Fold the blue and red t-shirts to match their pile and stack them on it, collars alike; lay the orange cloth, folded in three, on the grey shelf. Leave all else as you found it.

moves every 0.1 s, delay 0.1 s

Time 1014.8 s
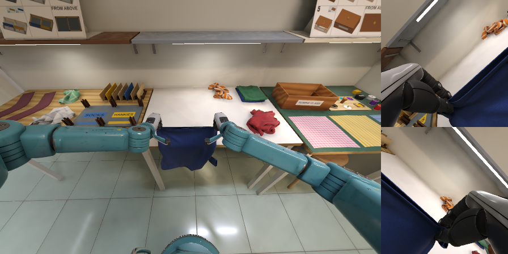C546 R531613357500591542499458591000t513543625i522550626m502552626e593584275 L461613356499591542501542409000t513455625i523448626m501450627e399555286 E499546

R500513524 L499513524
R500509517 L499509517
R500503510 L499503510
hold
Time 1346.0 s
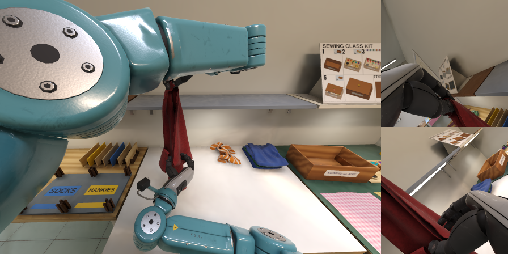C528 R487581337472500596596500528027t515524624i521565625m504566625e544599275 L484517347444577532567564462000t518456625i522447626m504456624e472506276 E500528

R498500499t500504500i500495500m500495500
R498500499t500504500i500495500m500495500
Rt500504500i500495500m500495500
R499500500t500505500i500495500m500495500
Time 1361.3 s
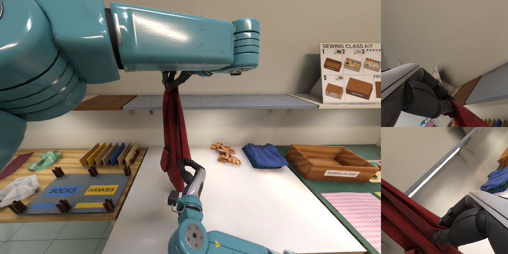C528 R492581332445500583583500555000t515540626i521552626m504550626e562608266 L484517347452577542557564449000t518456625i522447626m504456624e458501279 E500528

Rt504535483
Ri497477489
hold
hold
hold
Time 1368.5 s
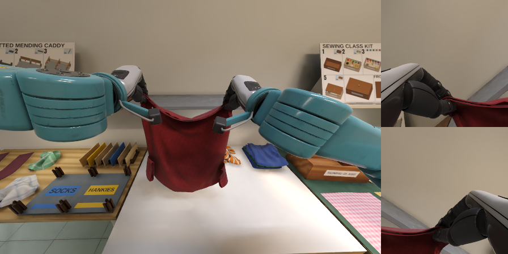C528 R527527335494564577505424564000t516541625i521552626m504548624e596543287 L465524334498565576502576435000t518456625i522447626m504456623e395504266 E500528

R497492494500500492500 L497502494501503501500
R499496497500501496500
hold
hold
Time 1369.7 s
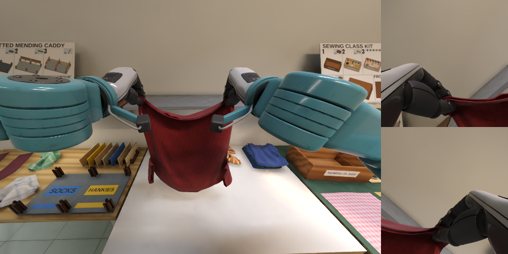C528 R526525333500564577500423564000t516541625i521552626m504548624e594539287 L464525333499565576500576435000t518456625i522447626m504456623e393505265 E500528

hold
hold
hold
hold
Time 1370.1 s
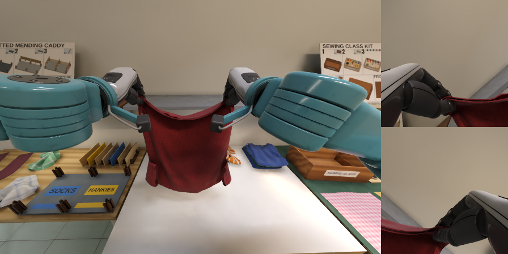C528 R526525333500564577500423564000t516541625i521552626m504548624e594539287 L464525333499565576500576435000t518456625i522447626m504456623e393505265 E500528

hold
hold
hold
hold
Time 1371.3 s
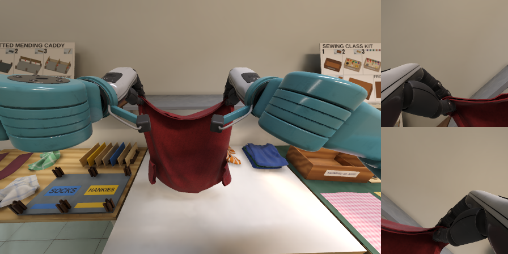C528 R526525333500564577500423564000t516541625i521552626m504548624e594539287 L464525333499565576500576435000t518456625i522447626m504456623e393505265 E500528

hold
B497500500
B487500501
L500499498 B474500502
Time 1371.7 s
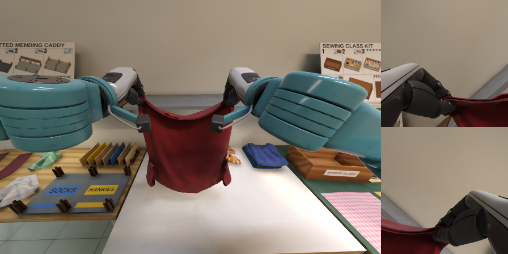C528 R526525333500565576500424565000t516541625i521552626m504548624e594539286 L464525333499565576500576435000t518456625i522447626m504456623e393505264 E500528

B461501502
B451501502
B444501503
B441501504
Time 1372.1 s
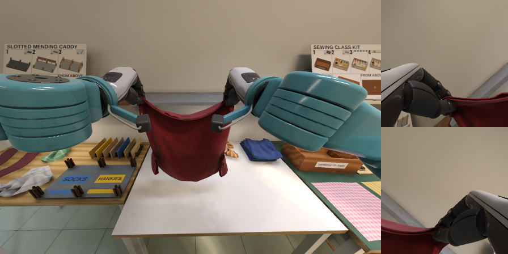C528 R526525333500564576500424564000t516541625i521552626m504548624e594539287 L464525333499565576500576435000t518456625i522447626m504456623e393505265 E500528

B442502504
B446502503
B453501502
B463500502
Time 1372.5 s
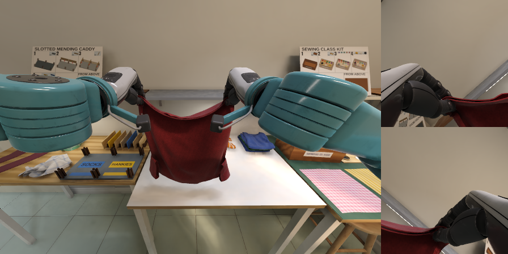C527 R526525333500564577500423564000t516541625i521552626m504548624e595539288 L464525333499564577500577436000t518456625i522447626m504456623e393505266 E500528

B475500502
B488501501
hold
hold
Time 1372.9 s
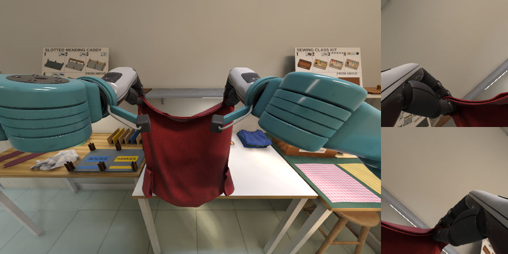C527 R526525333500564577500423564000t516541625i521552626m504548624e595539288 L464525333499564576500576436000t518456625i522447626m504456623e393505266 E500528

hold
hold
hold
hold
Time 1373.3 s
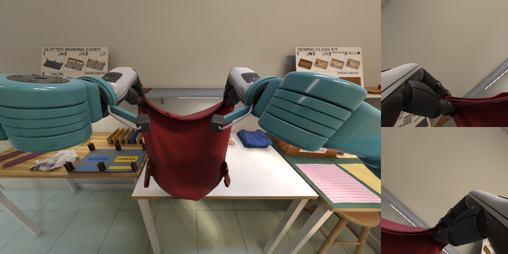C527 R526525333500564577500423564000t516541625i521552626m504548624e594539287 L464525333499564576500576436000t518456625i522447626m504456623e393505265 E500528

hold
L500500500
hold
hold
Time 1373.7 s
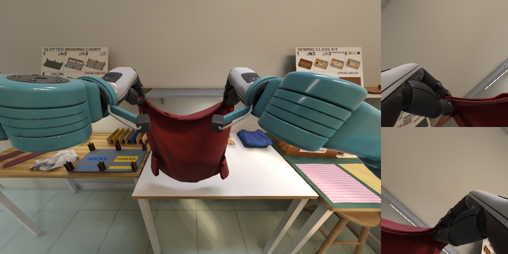C528 R526525333500564577500423564000t516541625i521552626m504548624e594539287 L464525333499564576500576436000t518456625i522447626m504456623e393505265 E500528

R503507498498500500500 L501507498498500500500
R506515495496500500500 L503515496496501500500
R508524492494501500500 L505524494494501500500
R509529491492501500500 L505529493492501500500
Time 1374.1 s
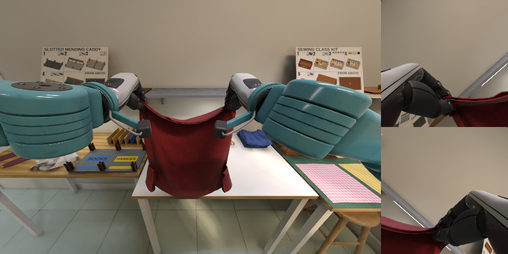C528 R528531331500568573500427568000t516541625i521552626m504548624e596542287 L465531331500568573500573432000t518456625i522447626m504456623e393507267 E500528

R509532491492501500500 L505532493492501500500e503504507
R508533493492501500500 L504533494492501500500e504505508
R506535495491501500500 L503535496492501500500e503507509
R504535498491501500500 L502535498491501500500
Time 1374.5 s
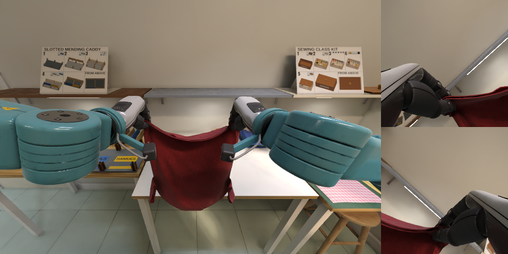C528 R531546327501577564502436577000t516541625i521552626m504548624e600549285 L467546329501577564499564423000t518456624i522447626m504456623e395509271 E500528

R501536500492500499500e505514496 L501535500491501500500
R500535501492500499500 L500535501492500499500
R500535501492500500500 L500536501492500500500
R500535501491500501500 L500536501491500500500e503513510
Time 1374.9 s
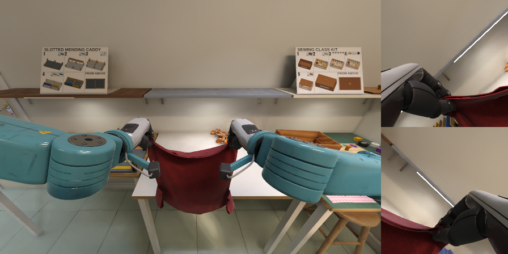C528 R532561327501584555501445584000t516541625i521552626m504548624e601556283 L467561328501584554498554416000t518456624i522446626m504456623e395515276 E500528

R501535502492500500500 L500535502492500500500e503512509
R500535502493500500500 L500535502493500500500e504514510
R500536501495500500500 L500536501495500500500e504516511
R500536501496500500500 L500535502496500500500e504518511
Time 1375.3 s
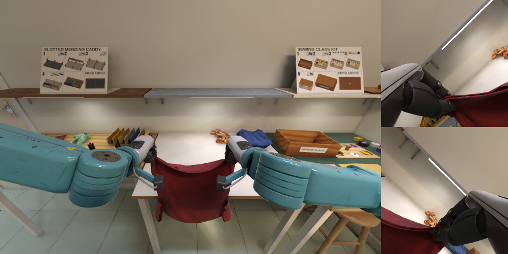C528 R532577328501589546502454589000t516541625i521553626m504548624e602563281 L467577329501589546499546411000t518456624i522446627m504456624e397521280 E500528

R500536503497500500500 L500535503e504519511
R500535507 L500535506498500500500e505520511
R500534510499500500500e502510495 L500535510e506521510
R500533513e502512495 L500534513e506520509
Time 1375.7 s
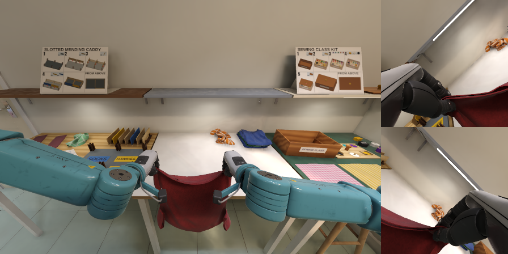C528 R532592330501590543502457590000t516541625i521552626m504547624e603569278 L467592331501590543499543410000t518456624i522446627m504456624e399530285 E500528

R500531516 L500532516e507519509
R500531518 L500531518e507519508
R500530520 L500529520
R500529521 L500528521
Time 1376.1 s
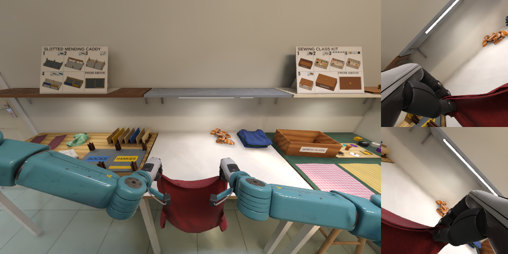C528 R532606338501590543502457590000t516541625i521552626m504547624e602575276 L467606339500590543498543410000t518456624i522446627m504456624e403538288 E500528

R501529522499499500500 L500528522
R501527524 L501527524
R500524526 L500525526e505524503
R500523527 L500523527
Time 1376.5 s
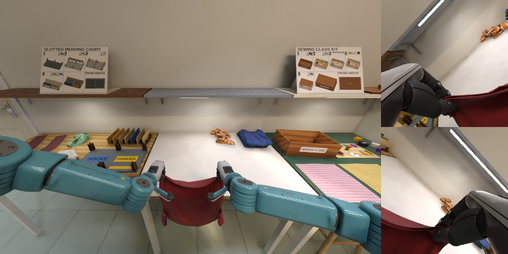C528 R532618348501591542501458591000t516541625i521552626m504547624e599579277 L467618349500591542499542409000t518456624i522446627m504456624e406548290 E500528

R500521528 L500521528
R500519528e487504507 L501519528
R500514524e489501507 L501514524
R500508517 L500509517
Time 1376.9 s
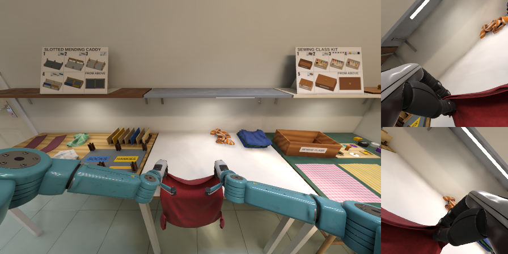C528 R532626360501591542501458591000t516541625i521552626m504547624e594581279 L468626361500591542498542409000t518456624i522446627m504456624e410554292 E500528

R500503509 L500503508
L499501502499500500500
R500500500
L500499500500500500500
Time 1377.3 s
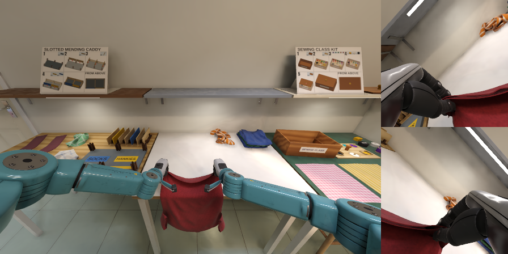C528 R532627362501591542501458591000t516541625i521552626m504547624e593581280 L468627363501591542498542409000t518456624i522446627m504456624e411555293 E500528

L500500500 E500502
E500518
E500544
E500565
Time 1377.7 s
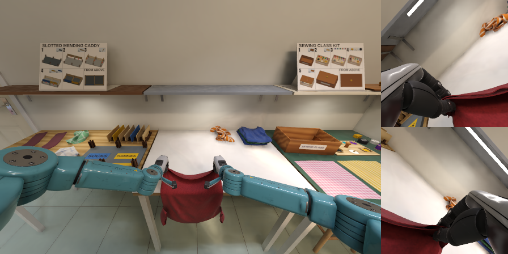C532 R532625362501591542501458591000t516541625i521553626m504547624e593579280 L468625363501591542498542409000t518456624i522446627m504456624e411553293 E500532

E500568
E500548
hold
hold
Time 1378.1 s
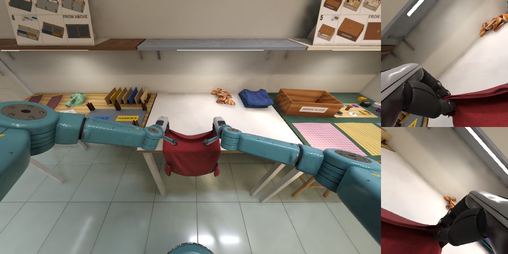C545 R532619364501591542501458591000t517541625i521553626m504547624e593573282 L467619365500591542499542409000t518456624i522446627m504456624e411547295 E500545

hold
hold
hold
hold
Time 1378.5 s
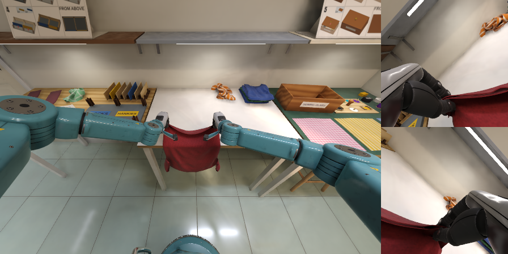C546 R532619365501591542501458591000t517541625i521553626m504547624e593573282 L467619365500591542499542409000t518456624i522446627m504456624e411547295 E500546

hold
hold
hold
hold
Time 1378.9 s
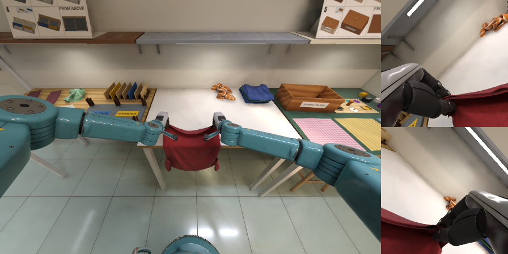C546 R532619365501591542501458591000t517541625i521553626m504547624e593573282 L467619365500591542499542409000t518456624i522446627m504456624e411547295 E500546

hold
hold
hold
hold
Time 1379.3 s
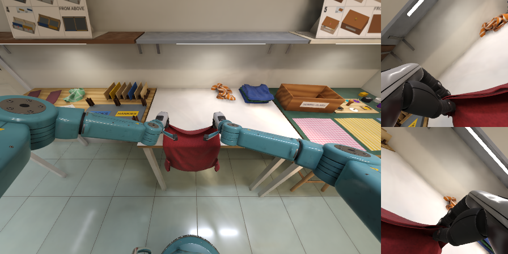C546 R532619365501591542501458591000t517541625i521553626m504547624e593573282 L467619365500591542499542409000t518456624i522446627m504456624e411547295 E500546

hold
hold
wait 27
R501501500499500500500 L500501500499500500500
R501503499497500500500 L499503499497500500500
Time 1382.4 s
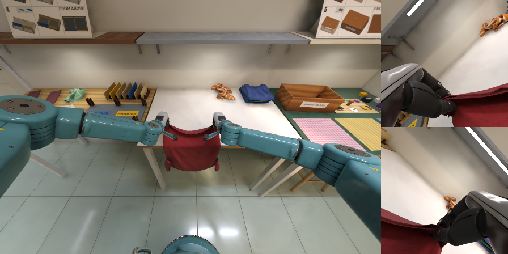C546 R532619365501591542501458591000t517541625i521553626m504547624e593573283 L467619365500591542499542409000t518456624i522446627m504456624e411547295 E500546

R502505499495500500500 L499504499495500500500
R501505498494500501500 L498505499493500500500
R502506498493500501500 L498506498493500500500e503494502
R502506499493500500500 L498506498493500500500
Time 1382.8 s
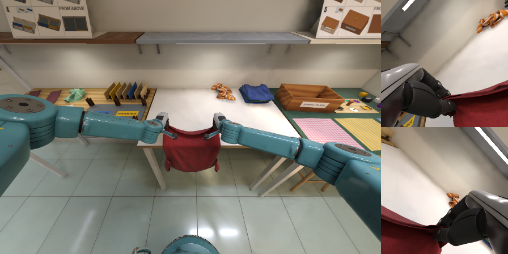C546 R533621364500594535501465594000t517541625i521553626m504547624e593572283 L467621365500594535499535406000t518456624i522446627m504456624e412545295 E500546

R502505499494500500500 L499504499494500500500
R501503499496500500500 L499503499496500500500
hold
R500500500
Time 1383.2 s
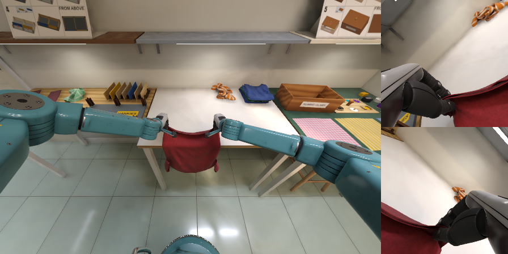C546 R534623363500596528501472596000t517541625i521553626m504547624e593571284 L466623364500596528499528404000t518456624i522446627m504456624e412544295 E500546

hold
hold
hold
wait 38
B504500500
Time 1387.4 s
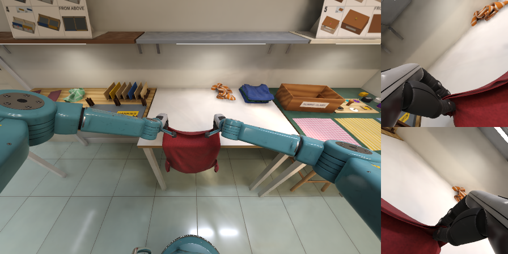C546 R533623363500596528501472596000t517541625i521553626m505546624e592571284 L466623364500596528499528404000t518456624i522446627m504456624e412544295 E500546

B512500500
B523500500
L500502502 B534500499
B543500499
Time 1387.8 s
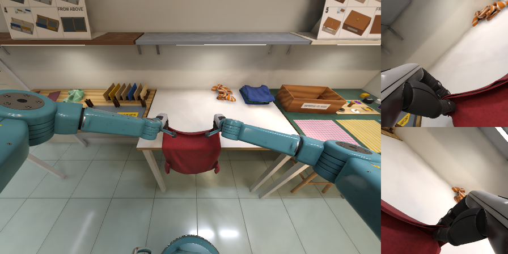C546 R533622363500596528501472596000t517541625i521553626m505546624e593571286 L466622364500596528499528404000t518456624i522446627m504456624e412544298 E500546

B551500499
B557500499
B561500499
B564500499
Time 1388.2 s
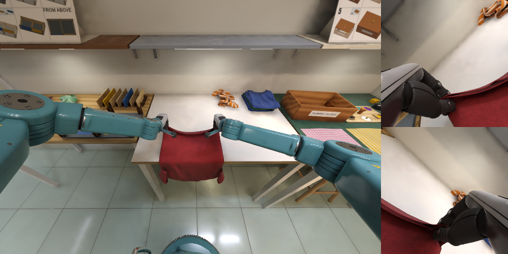C546 R533623363500596528501472596000t517541625i521553626m505546624e593571287 L466623364500596528499528404000t518456624i522446627m504456624e412544299 E500546

B564500499
B563500499
B560500499
B555501499
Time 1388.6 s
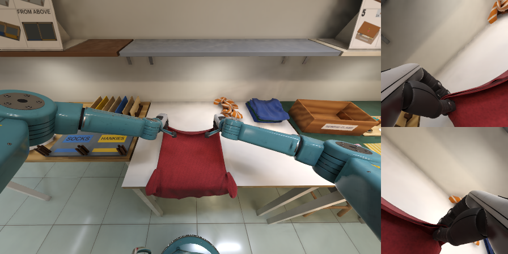C546 R534623363500596528501472596000t517541625i521553626m505546624e593571287 L466623364500596528499528404000t518456624i522446627m504456623e412544299 E500546

B548501499
B540500499
B531500500
B521500500
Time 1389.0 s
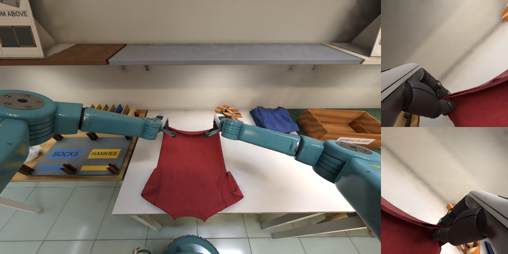C546 R534623363500596528501472596000t517542625i521553626m505546624e592571285 L466623364500596528499528404000t518456624i522446627m504456623e412544296 E500546

B511500500
hold
hold
hold
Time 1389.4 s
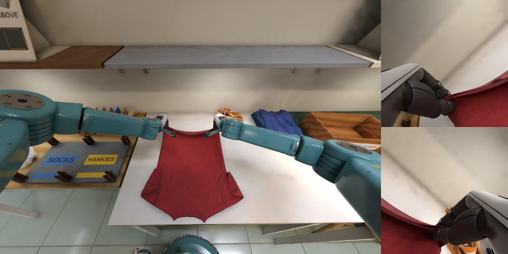C546 R533623363500596528501472596000t517541625i521553626m505546624e592571283 L466623364500596528499528404000t518456624i522446627m504456623e412544295 E500546

hold
hold
hold
hold
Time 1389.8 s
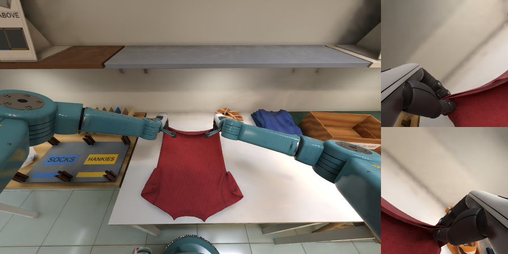C546 R533623363500596528501472596000t517541625i521553626m505546624e592571284 L466623364500596528499528404000t518456624i522446627m504456623e412544295 E500546

hold
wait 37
R500501503498500500500 L500501502498500500500
R501502506495500500500 L499502505495500500500
R501503509492500500500 L498503508492500500500
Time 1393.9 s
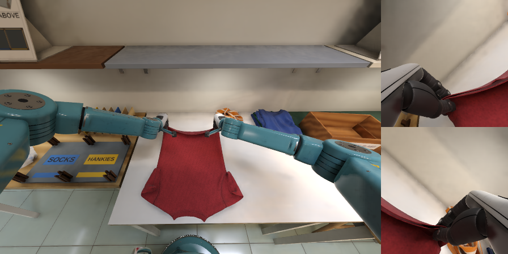C546 R534623364500597525501475597000t517541625i521553626m505546624e591570285 L466623365500597525499525403000t518456624i522446627m504456623e413544296 E500546

R501505510491499500500 L498504510491499500500
R501505511490499500500 L499505511490499500500
R501506510490500500500 L499506510490500500500e510505503
R501506510490500500500 L499506509490500500500e510507503
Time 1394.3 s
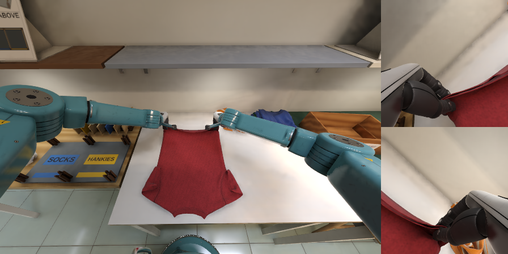C546 R534626368500599510501490599000t517542625i521553626m504546624e586568288 L465626368500599510499510401000t518456624i522446627m504456623e417543297 E500546

R500507510490500500500 L498507509490500500500
R501507510490500500500 L499508509490500500500
R501507509490500500500 L500508509490500500500
R501509508490500500500 L500509509490500500500
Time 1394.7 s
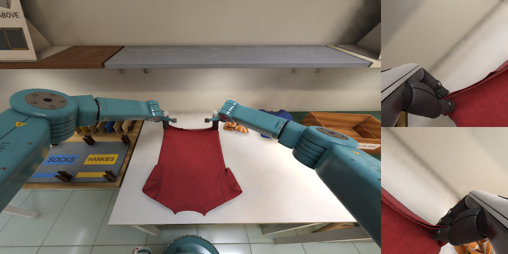C546 R534629371500600495501505600000t517542625i521553627m504546624e578566292 L465629372500600495500495400000t518456624i522446627m504456623e424546298 E500546

R501509508491500500500 L500509508490500500500
R501508506493500499500 L499508506492500500500
R500505504495500499500 L500505504495500500500
R500502502497500500500 L500503502
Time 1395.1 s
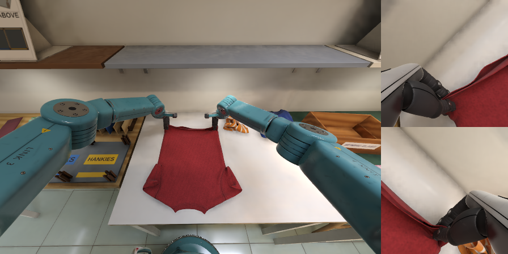C546 R535632373500599484501516599000t517542625i521553627m504546624e569565294 L465632374500599483500483401000t518456624i522446627m504456623e432553299 E500546

hold
hold
hold
hold
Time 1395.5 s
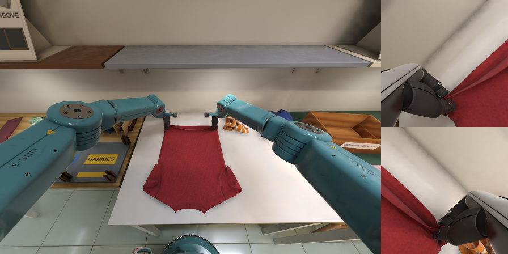C546 R535632374500598483501517598000t517542625i521553627m504546624e568565294 L465632374500599483500483401000t518456624i522446627m504456623e432553299 E500546

hold
hold
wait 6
R500502501501500500500 L499502500t501470485
R501504502502500500500t500523489i499485493m500499497 L499504501502501500500t499480490i498516492m500500498
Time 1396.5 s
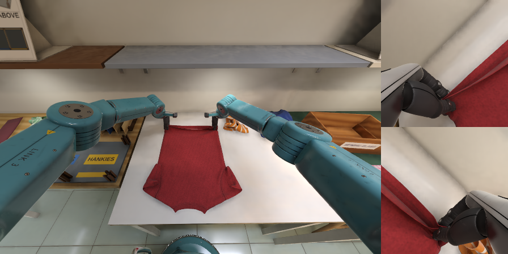C546 R535632374500599483501517599000t517542625i521553627m504547624e568565294 L465632374500599483500483401000t518456624i522446627m504456623e432553299 E500546

R501505503503500500500t499501497i500502498m500512500 L500504503503501500500t498502498i499499498m499485502
R500503504505500500500t498483499i499515499m500525502 L500503505504500500500t496520500i499486499m500472504
R500502506506500500500t497478500i499517500m500522502 L500502506506500500500t496524501i498483500m500475503
R500501507506500500500t498478500i499518499m500516501 L500501507507500500500t497524501i498483499m501482500
